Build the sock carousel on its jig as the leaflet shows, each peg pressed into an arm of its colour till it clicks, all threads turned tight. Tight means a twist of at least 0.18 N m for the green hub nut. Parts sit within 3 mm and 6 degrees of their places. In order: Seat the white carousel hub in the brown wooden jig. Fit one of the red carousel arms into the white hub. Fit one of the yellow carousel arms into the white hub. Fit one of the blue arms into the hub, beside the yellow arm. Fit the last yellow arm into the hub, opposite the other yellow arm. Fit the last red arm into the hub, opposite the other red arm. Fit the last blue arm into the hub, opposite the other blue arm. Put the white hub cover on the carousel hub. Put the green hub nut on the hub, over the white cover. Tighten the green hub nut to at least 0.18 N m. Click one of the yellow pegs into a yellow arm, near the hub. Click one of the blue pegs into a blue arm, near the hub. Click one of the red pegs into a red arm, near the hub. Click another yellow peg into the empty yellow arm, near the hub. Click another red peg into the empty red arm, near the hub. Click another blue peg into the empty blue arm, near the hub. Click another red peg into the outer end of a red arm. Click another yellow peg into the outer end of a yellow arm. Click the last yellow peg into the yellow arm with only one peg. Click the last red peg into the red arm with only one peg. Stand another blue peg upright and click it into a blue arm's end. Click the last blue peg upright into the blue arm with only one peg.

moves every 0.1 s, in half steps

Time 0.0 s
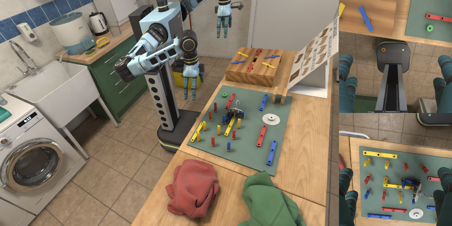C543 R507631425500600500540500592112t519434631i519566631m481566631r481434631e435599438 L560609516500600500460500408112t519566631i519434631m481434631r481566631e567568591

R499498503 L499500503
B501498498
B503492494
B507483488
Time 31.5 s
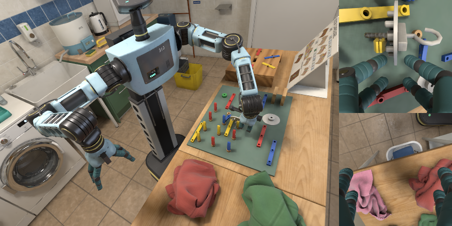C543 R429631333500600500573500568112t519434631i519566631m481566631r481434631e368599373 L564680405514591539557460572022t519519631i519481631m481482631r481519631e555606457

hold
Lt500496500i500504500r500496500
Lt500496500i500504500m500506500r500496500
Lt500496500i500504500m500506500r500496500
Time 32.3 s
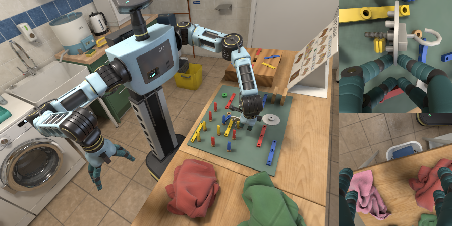C543 R429631333500600500573500568112t519434631i519566631m481566631r481434631e368599373 L564680405514591539558460572002t519509631i519490631m481495631r481509631e555606457

Lt500495500i500505500r500496500
Lt500501500i500499500r500495500
Lt500495497i500509496m500509496r500492496
Lt500483490i500526484m500525484r500476485
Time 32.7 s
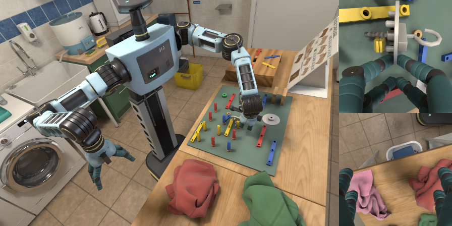C543 R429631333500600500573500568112t519434631i519566631m481566631r481434631e368599373 L564680405514591539558460572001t519508631i519491631m481495632r481507631e555606457

Lt500474483i500538471m500537469r500464471
Lt500472481i500539467m500539465r500462467
Lt500473482i500539468r500462468
Lm500538466
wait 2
L504494509
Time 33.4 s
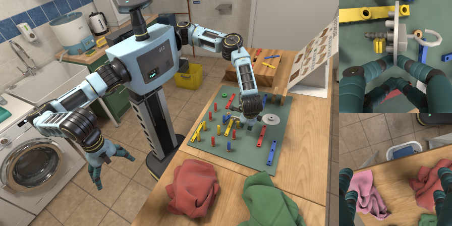C543 R429631333500600500573500568112t519434631i519566631m481566631r481434631e368599373 L564680405514591539558461572000t519506630i519493630m481496630r481506630e555606457

L507488515
L510480526
L511476533
L513466538
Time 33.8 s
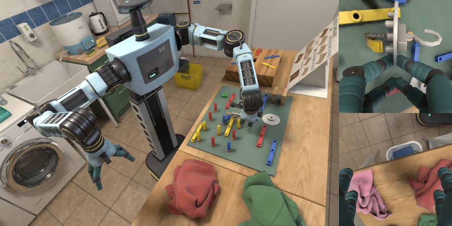C543 R429631333500600500573500568112t519434631i519566631m481566631r481434631e368599373 L566677409515591538557461572000t519506630i519493630m481496630r481506630e558604460

L513454538
L514436535e525460535
L514422531e520456528
L514420526e515454528
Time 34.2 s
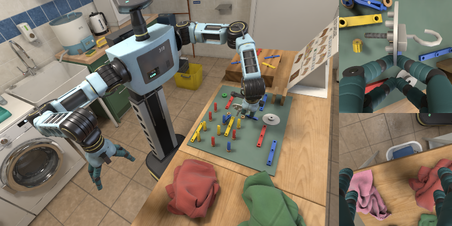C543 R429631333500600500573500568112t519434631i519566631m481566631r481434631e368599373 L568666414515591538558461572000t519506630i519493630m481496630r481506630e563598467

L513430523
L507454516
hold
hold
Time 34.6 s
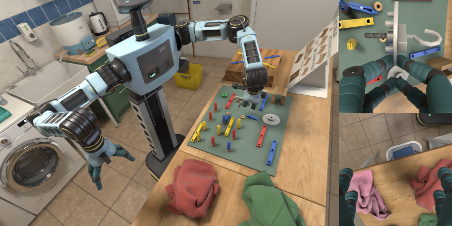C543 R429631333500600500573500568112t519434631i519566631m481566631r481434631e368599373 L570659416515591538558461572000t519506630i519493630m481496630r481506630e565593470

hold
hold
L502482508500498500500
L503466516497496499500
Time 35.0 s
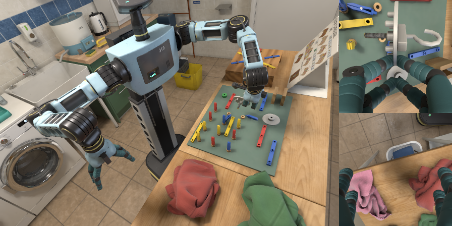C543 R429631333500600500573500568112t519434631i519566631m481566631r481434631e368599373 L570657416514591539557461572000t519506630i519493630m481496630r481506630e565592470

L508462542489490496500
L516470574481482493500
L525482612473470490500
L531488640466462489500
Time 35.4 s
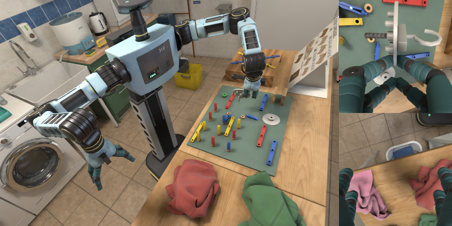C543 R429631333500600500573500568112t519434631i519566631m481566631r481434631e368599373 L573653429515594529546467582000t519506629i519493630m481496630r481506630e570589485

L535492658462456489500
L534494665460454490500
L534494665460454494500
L533494663461454496500
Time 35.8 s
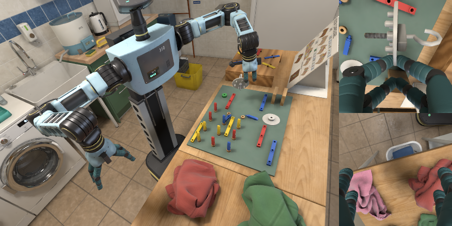C543 R429631333500600500573500568112t519434631i519566631m481566631r481434631e368599373 L579652456515598509521488597000t519506629i519493630m481496630r481506630e569592522

L533494663460452499500
L534496665461452500500
L536496664460452503500e343558647
L534496665460454505500e335560615
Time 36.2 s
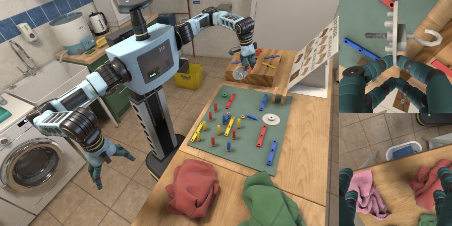C543 R429631333500600500573500568112t519434631i519566631m481566631r481434631e368599373 L586651483515598489494512599000t519506629i519493630m481496630r481506630e547601555

L535496662461454507500t500474483i500539467e342558583
L535498662460454509500e361552553
L535500662461454511500e383544532
L536502664460456514500e406540517
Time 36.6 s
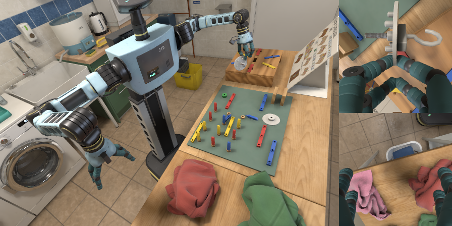C543 R429631333500600500573500568112t519434631i519566631m481566631r481434631e368599373 L591650507515595472470532590000t519506630i519493630m481496630r481506630e522610566

L536506664461456516500e439530506
L536506664460458518500e469526499
L535512662461458520500e497516497
L533518659462460522500e522508494
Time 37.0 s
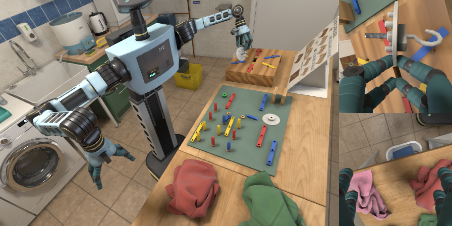C543 R429631333500600500573500568112t519434631i519566631m481566631r481434631e368599373 L598652537514586451443548567000t519506630i519493630m481496630r481506630e514615567

L533526648464462523500e544502491
L530536632468468521500
L523542597477476517500
L514542560487486510500
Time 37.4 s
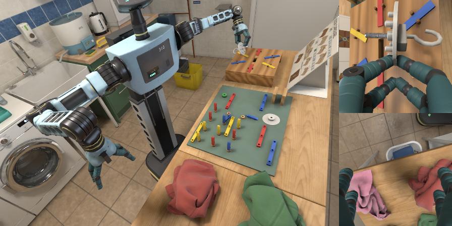C543 R429631333500600500573500568112t519434631i519566631m481566631r481434631e368599373 L603658558514577438427551546000t519506630i519493630m481496630r481506630e523615565

L506528528495492504500
L502514510
hold
hold
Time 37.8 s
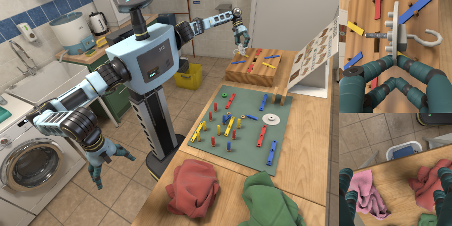C543 R429631333500600500573500568112t519434631i519566631m481566631r481434631e368599373 L603661560515576437425550543000t519506630i519493630m481496630r481506630e525616564

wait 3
L499498498
hold
hold
L497498499
hold
hold
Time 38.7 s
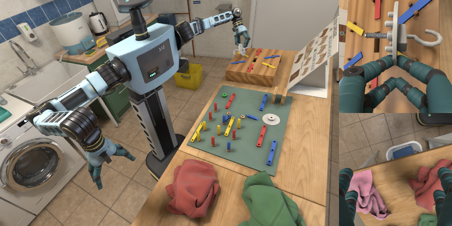C543 R429631333500600500573500568112t519434631i519566631m481566631r481434631e368599373 L603660560515576437425550543000t519506630i519493630m481496630r481506630e525616564

hold
L501504497497500497500
L502508495493498494500
L502512495
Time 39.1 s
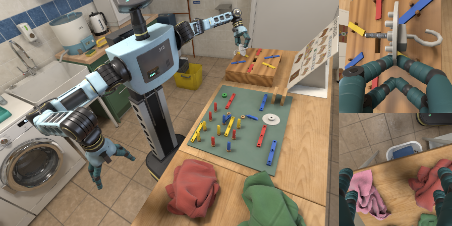C543 R429631333500600500573500568112t519434631i519566631m481566631r481434631e368599373 L604661559516575436426552542000t519506630i519493630m481496630r481506630e525616564

L501512497
L499512498
L498514501499500498500
L498518501
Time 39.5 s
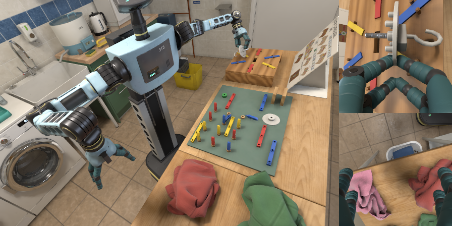C543 R429631333500600500573500568112t519434631i519566631m481566631r481434631e368599373 L604664559517574435426554541000t519506630i519493630m481496630r481506630e525617563

L498520501
L497516499
hold
hold
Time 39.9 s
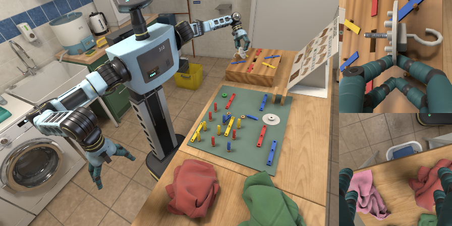C543 R429631333500600500573500568112t519434631i519566631m481566631r481434631e368599373 L604666559518574435427554541000t519506629i519493630m481496630r481506630e525618563

Lt500475484i500540466
L500498500
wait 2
Lt500486493i500523486m500522486r500478487
L498498501t500499500i500499500m500501500r500501500
Lt500502500i500498500m500498500r500502500
Lt500504500i500497500m500496500r500504500
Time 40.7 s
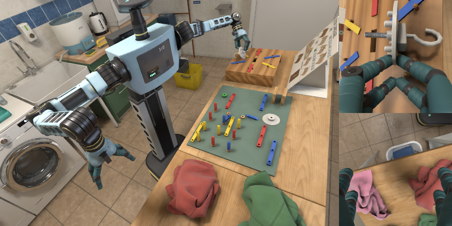C543 R429631333500600500573500568112t519434631i519566631m481566631r481434631e368599373 L604666559518574435427554541001t519507630i519490631m481495631r481508631e525618563

Lt500511500i500491500m500487500r500509500
L498496501t500512500i500490500r500509500
L497490508t500507501i500493500r500508500
L496480515m500495500
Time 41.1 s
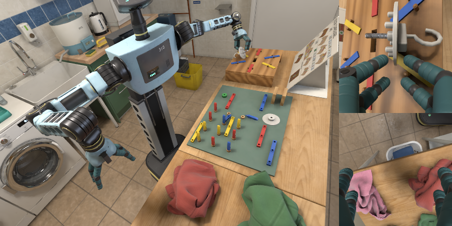C543 R429631333500600500573500568112t519434631i519566631m481566631r481434631e368599373 L604666560518574435426554541021t519519630i519482631m481483631r481517631e525618563

L492470526
L489462529e502488504
L493452523e502486504
L496442511501502497500e501486506
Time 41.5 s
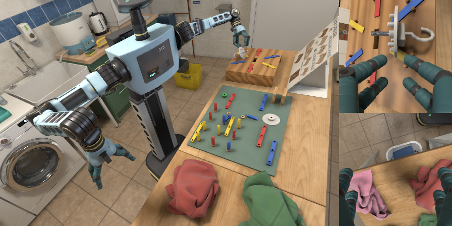C543 R429631333500600500573500568112t519434631i519566631m481566631r481434631e368599373 L602660564518574435427554541022t519519631i519481631m481481631r481519631e525616564

L499430498508518488500
L500424491516538473500
L502436486525560458500
L504456480531574448500
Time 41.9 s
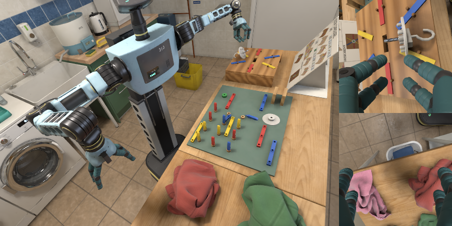C543 R429631333500600500573500568112t519434631i519566631m481566631r481434631e368599373 L603648563516577438443559558022t519519631i519481631m481481631r481519631e525612565

L505474478532584446500e504494500
L505484478532588446500e504498498
L503488479531590448500e505502498
L504492480532592450500
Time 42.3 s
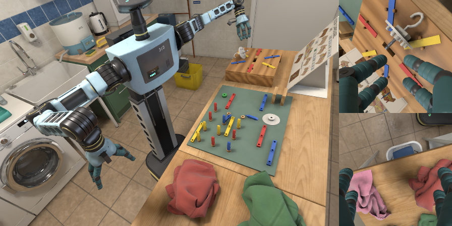C543 R429631333500600500573500568112t519434631i519566631m481566631r481434631e368599373 L604645560513583446499554584022t519519631i519481631m481481631r481519631e525611565

L504494480531594453500
L505496478530596455500
L505496478527598459500e509496496
L505498478526598462500
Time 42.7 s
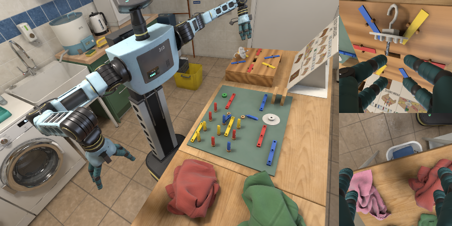C543 R429631333500600500573500568112t519434631i519566631m481566631r481434631e368599373 L604644557509589455551535579022t519519631i519481631m481481631r481519631e527609565

L504498480525600464500
L504500480525602464500
L503500479523602468500e512492497
L503502479522604470500e515496495
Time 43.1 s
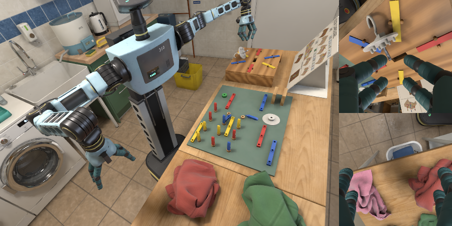C543 R429631333500600500573500568112t519434631i519566631m481566631r481434631e368599373 L605644553504594466595506530022t519519631i519481631m481481631r481519631e528608565

L505502478521604475500e519494493
L506502480520606477500e519490493
L504502480519606480500e517488494
L503502479518606483500e517488494
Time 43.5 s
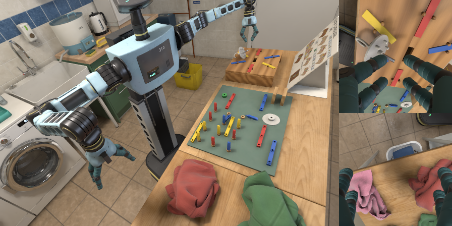C543 R429631333500600500573500568112t519434631i519566631m481566631r481434631e368599373 L606645550500597477595493468022t519519631i519481631m481481631r481519631e532607563

L503504479516606486500e521486493
L503504479515608489500e518490492
L504504480514608492500e520490491
L504504480513610494500
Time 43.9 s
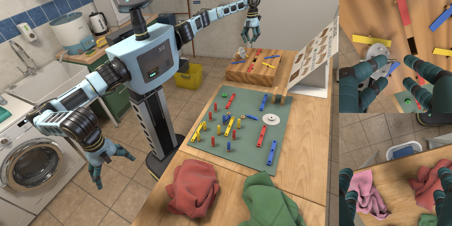C543 R429631333500600500573500568112t519434631i519566631m481566631r481434631e368599373 L607646546496599488556492418022t519519631i519481631m481481631r481519631e535605562

L504504480513610499500
L503506479510610502500
L503510479509608505500e526490486
L503514479507606506500e526492486
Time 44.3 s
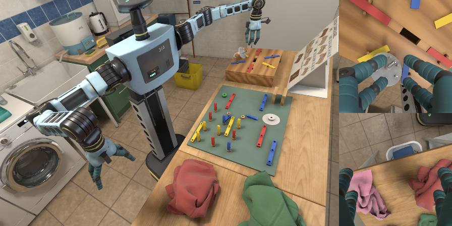C543 R429631333500600500573500568112t519434631i519566631m481566631r481434631e368599373 L608647543491600499494499400022t519519631i519481631m481481631r481519631e539602560

L503520483505592506500e523494487
L503524488503572507500e517494490
L499520494502544505500e510498493
hold
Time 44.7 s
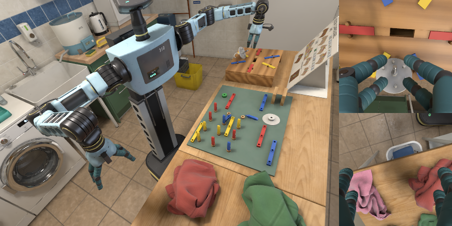C543 R429631333500600500573500568112t519434631i519566631m481566631r481434631e368599373 L609651540488599507450500413022t519519631i519481631m481481631r481519631e542601558

hold
L498500501
hold
hold
L497510503498502501500
